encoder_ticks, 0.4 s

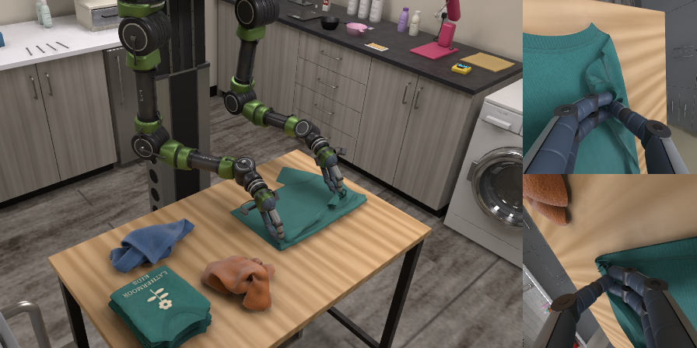R joints -28 -8 99 -75 -42 -91, 570 -91 851, 67 -1 -74, -70 32 -64, 0, tips 0 -4 145, 12 7 146, -12 4 146. L joints 4 -17 113 40 -25 128, 545 213 877, 62 -2 -79, 74 -31 59, 0, tips 0 6 144, 12 -5 147, -12 -4 146. Torso joints 637. Base. Camera 1355 -949 1851, -60 58 -56, 67 74 5
1730,1958,3177,1200,1576,1017,0,0,-4,145,12,7,146,-12,4,146,2090,1860,3336,2504,1759,3507,0,0,6,144,12,-5,147,-12,-4,146,637,0,0,2048

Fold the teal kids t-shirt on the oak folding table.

1730,1958,3177,1200,1576,1018,0,0,26,124,12,-19,132,-12,-20,132,2094,1819,3302,2728,1833,3269,0,0,-24,124,12,21,131,-12,20,132,637,0,0,2048
